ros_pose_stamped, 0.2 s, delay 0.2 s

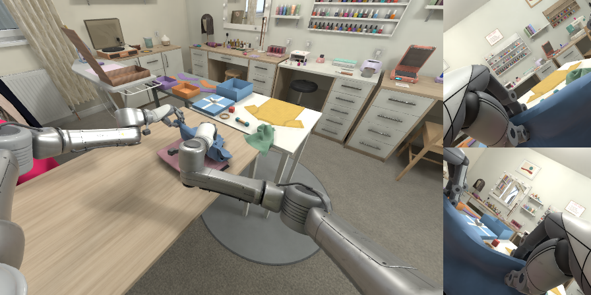R 708 168 905, 60 -4 -80, 80 -5 60, 4, tips 17 40 135, 25 60 136, 6 61 135, -11 54 131. L 805 324 905, 46 -39 -80, -61 51 -60, 4, tips 16 -36 135, 29 -55 136, 7 -58 136, -11 -55 131. Base. Camera 140 17 1353, 75 12 -65, 16 -99 0
right_pose: {position: {x: 0.7083, y: 0.1680, z: 0.9047}, orientation: {x: 0.693, y: 0.647, z: 0.217, w: 0.233}}
right_gripper: {position: 0.0041}
right_thumb: {thumb_x: 0.0168, thumb_y: 0.0401, thumb_z: 0.1345}
right_index: {index_x: 0.0247, index_y: 0.0596, index_z: 0.1364}
right_middle: {middle_x: 0.0062, middle_y: 0.0611, middle_z: 0.1355}
right_ring: {ring_x: -0.0108, ring_y: 0.0542, ring_z: 0.1309}
left_pose: {position: {x: 0.8049, y: 0.3237, z: 0.9048}, orientation: {x: -0.402, y: 0.859, z: -0.287, w: 0.135}}
left_gripper: {position: 0.0041}
left_thumb: {thumb_x: 0.0162, thumb_y: -0.0364, thumb_z: 0.1348}
left_index: {index_x: 0.0288, index_y: -0.0551, index_z: 0.1360}
left_middle: {middle_x: 0.0070, middle_y: -0.0584, middle_z: 0.1358}
left_ring: {ring_x: -0.0113, ring_y: -0.0554, ring_z: 0.1313}
base: {forward: 0.0000, left: 0.0000, turn_left: 0.000}

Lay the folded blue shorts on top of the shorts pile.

right_pose: {position: {x: 0.6937, y: 0.1767, z: 0.8873}, orientation: {x: 0.687, y: 0.643, z: 0.230, w: 0.248}}
right_gripper: {position: 0.0000}
right_thumb: {thumb_x: 0.0199, thumb_y: 0.0667, thumb_z: 0.1231}
right_index: {index_x: 0.0220, index_y: 0.0416, index_z: 0.1287}
right_middle: {middle_x: 0.0058, middle_y: 0.0535, middle_z: 0.1320}
right_ring: {ring_x: -0.0108, ring_y: 0.0521, ring_z: 0.1301}
left_pose: {position: {x: 0.7909, y: 0.3324, z: 0.8877}, orientation: {x: -0.399, y: 0.853, z: -0.306, w: 0.142}}
left_gripper: {position: 0.0000}
left_thumb: {thumb_x: 0.0192, thumb_y: -0.0653, thumb_z: 0.1237}
left_index: {index_x: 0.0213, index_y: -0.0390, index_z: 0.1289}
left_middle: {middle_x: 0.0063, middle_y: -0.0500, middle_z: 0.1313}
left_ring: {ring_x: -0.0116, ring_y: -0.0516, ring_z: 0.1296}
